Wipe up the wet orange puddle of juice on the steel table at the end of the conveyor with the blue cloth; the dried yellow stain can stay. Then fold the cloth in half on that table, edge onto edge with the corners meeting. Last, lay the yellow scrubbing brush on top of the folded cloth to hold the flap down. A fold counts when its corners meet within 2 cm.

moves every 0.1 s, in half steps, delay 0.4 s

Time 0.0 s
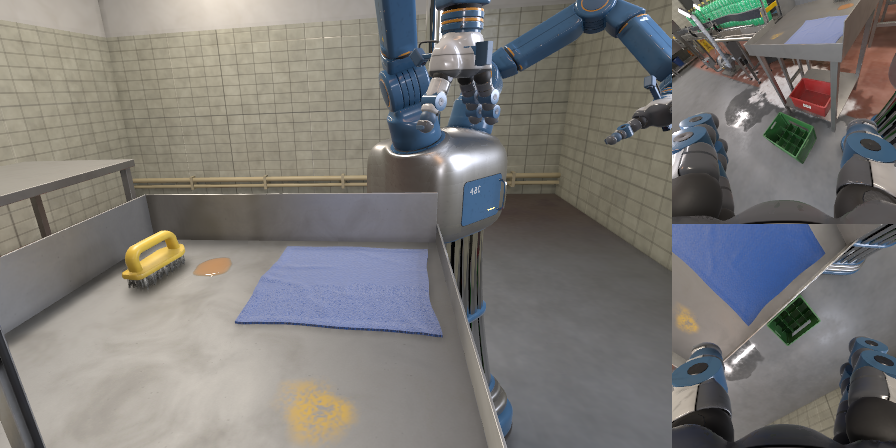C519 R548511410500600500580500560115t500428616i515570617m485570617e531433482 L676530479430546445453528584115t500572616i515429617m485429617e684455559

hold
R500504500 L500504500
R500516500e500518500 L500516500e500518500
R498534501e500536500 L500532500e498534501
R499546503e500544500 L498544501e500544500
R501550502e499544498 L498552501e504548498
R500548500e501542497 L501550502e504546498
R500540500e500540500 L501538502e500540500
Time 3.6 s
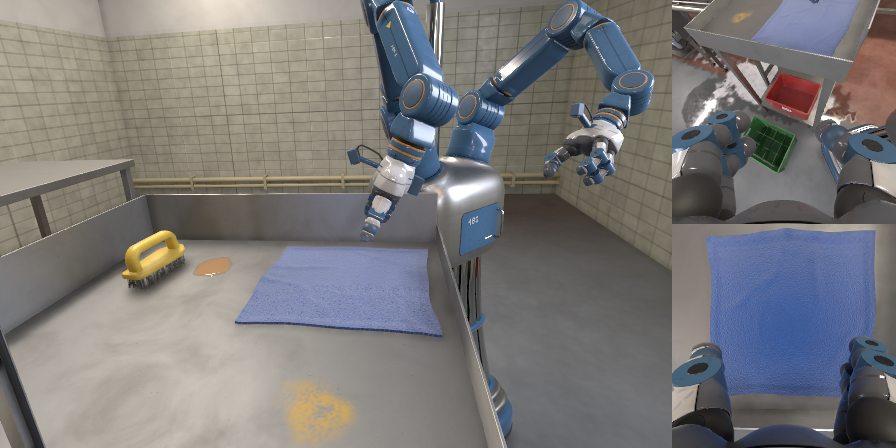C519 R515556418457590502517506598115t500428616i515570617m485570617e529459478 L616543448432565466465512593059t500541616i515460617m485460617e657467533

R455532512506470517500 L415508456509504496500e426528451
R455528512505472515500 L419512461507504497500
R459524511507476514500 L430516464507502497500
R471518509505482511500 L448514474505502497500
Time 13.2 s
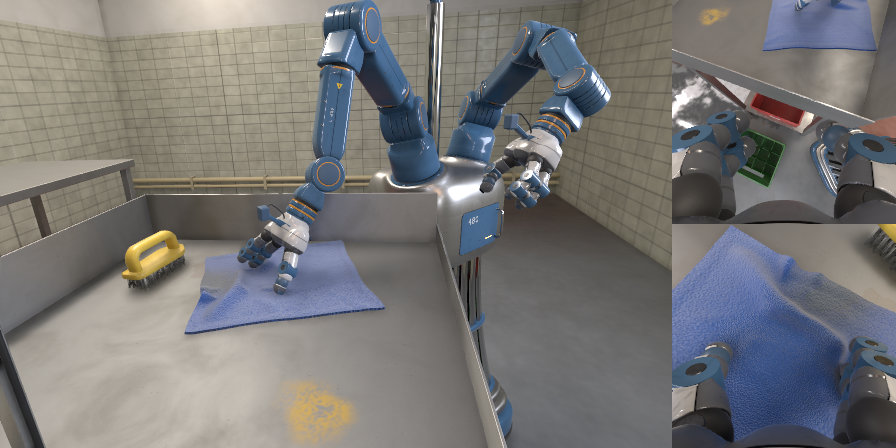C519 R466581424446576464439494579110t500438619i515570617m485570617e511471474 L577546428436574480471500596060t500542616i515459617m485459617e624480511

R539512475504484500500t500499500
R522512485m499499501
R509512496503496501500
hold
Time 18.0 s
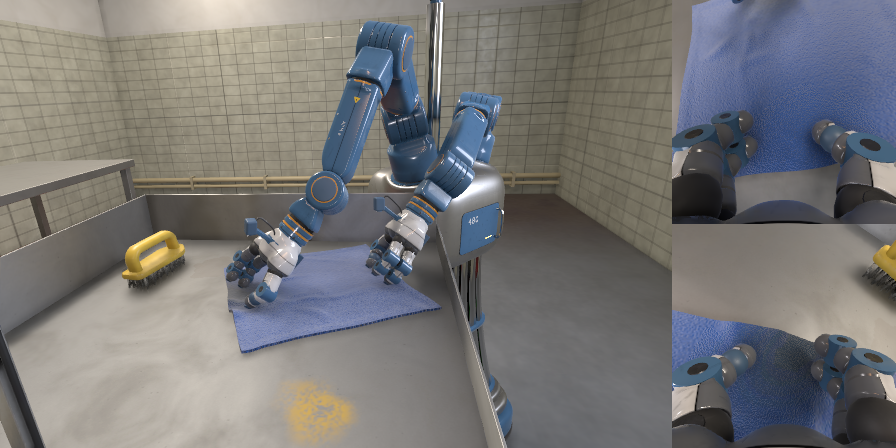C519 R459581409432568475453486587053t500462615i515537617m486538617e526483459 L520581425436573476479514597052t500538615i515463617m485462617e587519505

R499510503507496501500t500504500i500495500m500495500 L498510501494504496500t500496500i500505500m500505500
R498510501507494501500t500504500i500495500m500495500 L500510500494506496500t500496500i500505500m499505500
R498510501507494501500t500504501i500495500m500495500 L500510500496506495500t500496500i500505500m499505500
R501510502507496501500t500503501i500495500m500495500 L500510500494506496500t500497501i500505500m499505500
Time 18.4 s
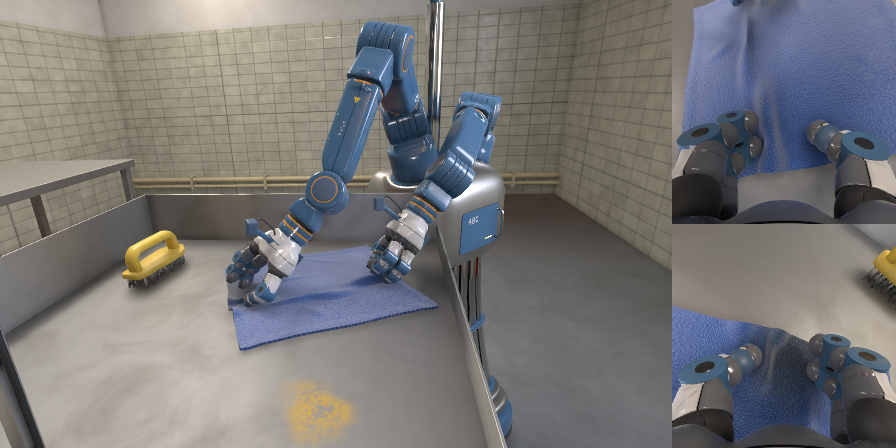C519 R459581409431568475452483586042t500468616i515532617m485534617e526483459 L520581426436573476482516597042t500532616i515468617m485467617e587518505

R501510502510494502500t500503501i500495500m499495500 L500508500494506496500t500497501i500505500m500505500
R498510501510492502500t500503501i500495500m499494500 L500508500494506496500t500497501i500505500m500505500
R498510501510492502500t500503501i500494500m499494500 L498510501491510495500t500497501i500505500m500505500
R498510501512492503500t500503501i500494500m500494500 L498508501491510495500t500497501i500505500m500505500
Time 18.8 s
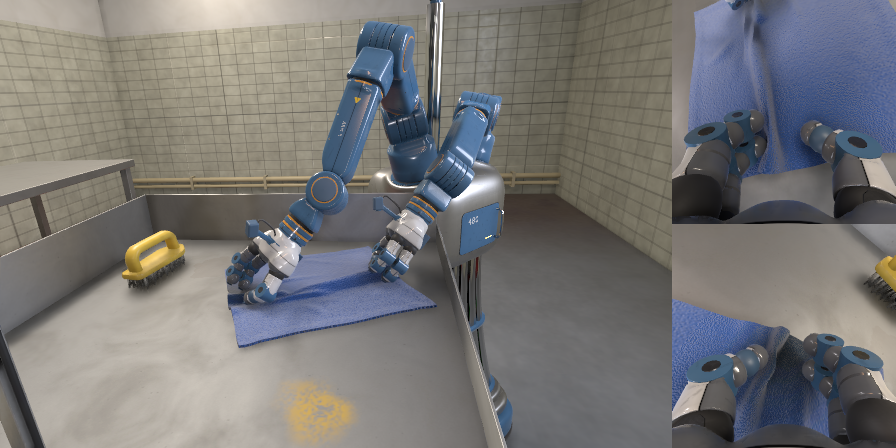C519 R459581409432568475449480584033t500473615i515527618m485530618e526483459 L520581426436573476485519597032t500527615i515473617m485471617e587518505

R500508500512492501500t500503501i500494500m500494500 L500508500494508496500t500497501i500505500m500506500
R500508500507494501500t500503501i500494499m500493499 L500506500494506496500t500497501i500505500m500506500
R498506501t500502501i500494499m500493499 L500506500496504497500t500497501i500505500m500506500
R499504503t500503501i500493502m499493499 L500504500t500497501i500506500m499506499
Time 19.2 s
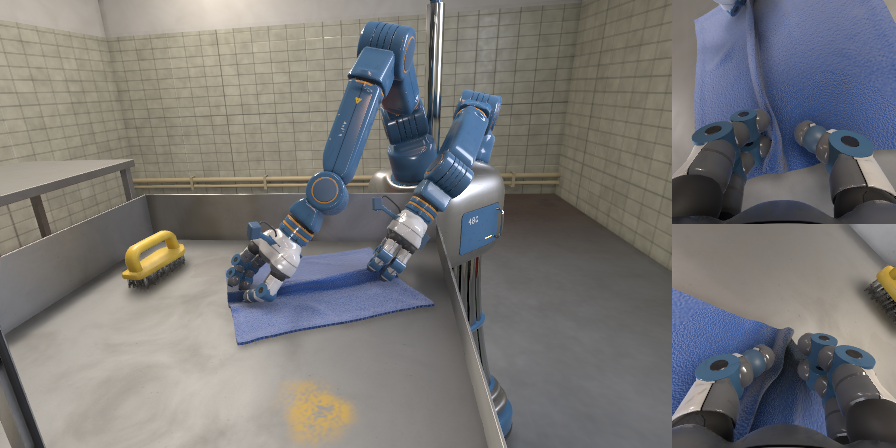C519 R459581409431568475445475580022t500479615i515522618m485525618e527483459 L520581426436573475491525596022t500521615i515478617m485476618e587517505

Rt500503501i500494503m499494499 Lt500497501i500507502m499507501
R498502501t500503501i500492501m499493501 L500502500t500496501i500507502m499508502
R500502500502500499500t500504500m499492502 L500502500t500496500i500508500m499508501
Rt500505500i500493497m499492501 Lt500495500m499509499
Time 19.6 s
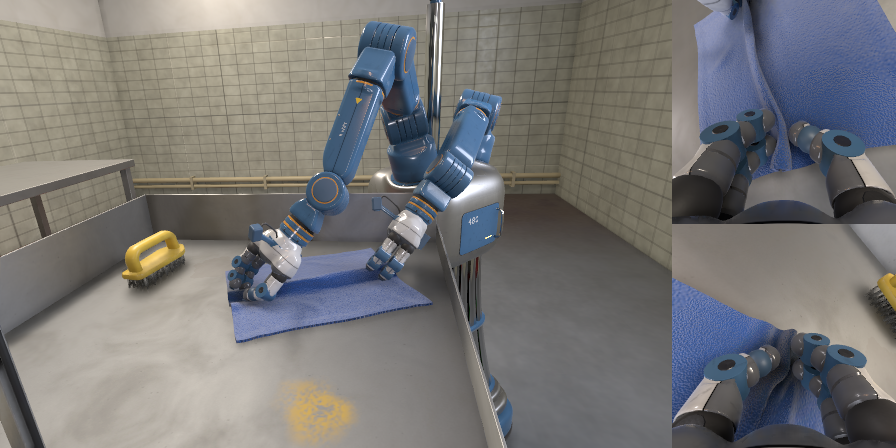C519 R459581408431568475442470576010t500485615i515516617m486520618e527484459 L520581426436573475496529596011t500516615i515483618m485481618e587517505

Rt500505500m498491499 Lt500494500i500506498
Rt500505500m498496499 Lm498503499
Rt500506500 Lt500498499
R497506499t500503499
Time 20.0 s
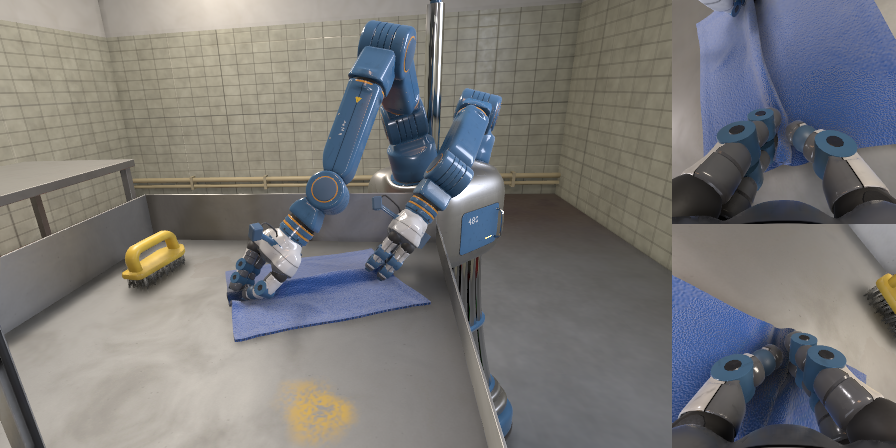C519 R459581409431569476442469576001t500488616i515509620m487515621e527483459 L520581426436573475496529596001t500512616i515490620m487487621e587517505

Rt500501498
Rt500506497i500501501m498495498 Lt500497498i500498501
R497496499t500510494i500498499m498492496 L501494502t500492496i500501500m498506498
R496482497t500514492i500495497m498489495 L503478501t500488494i500504498m498509496
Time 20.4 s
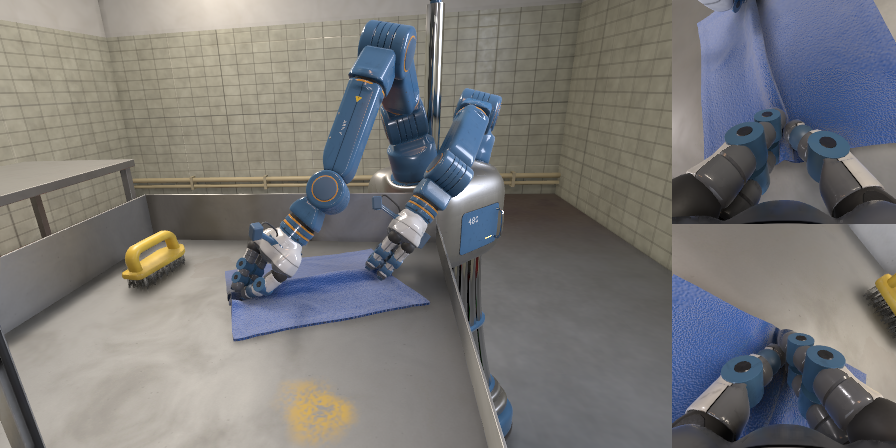C519 R459581409431569476442469576000t500491618i515506619m487512621e527483459 L520581426436573475496529596000t500511618i515493619m487488621e587517505

R495466494i500494497m499489495 L505458497500500500500t500487492i500506497m498511495
R497450493 L509444496497500499500
R498440487493500499500 L512434488487500495500t500488494i500506497m501512494
R501432479485500496500 L512428479476500491500t500489494
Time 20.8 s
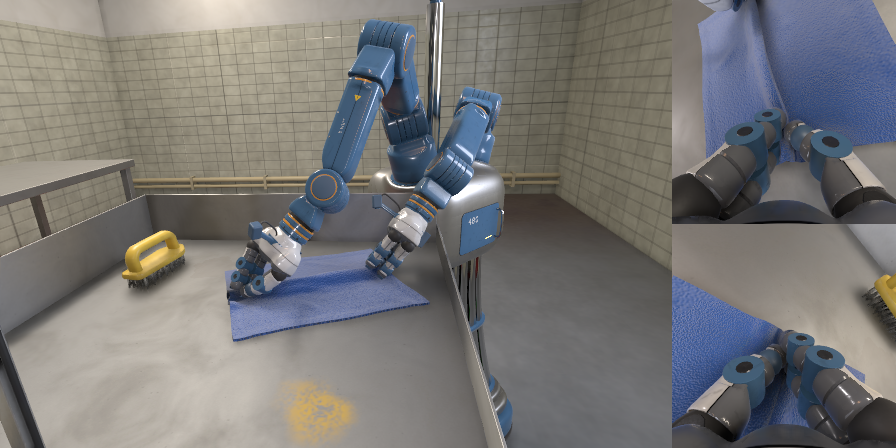C519 R459580409432569476442469576000t500493617i515506619m485510621e527483459 L520580426436573475496529596000t500511617i515494619m486489621e588516505

R507428472479500492500 L511426473471500490500
R511424468476500491500t500507496i498492496m502492496 L511424466468500489500t500490494i499506497m503512494
R513424463476500491500 L513424461468500489500
R513426458476500491500 L513430458468500489500
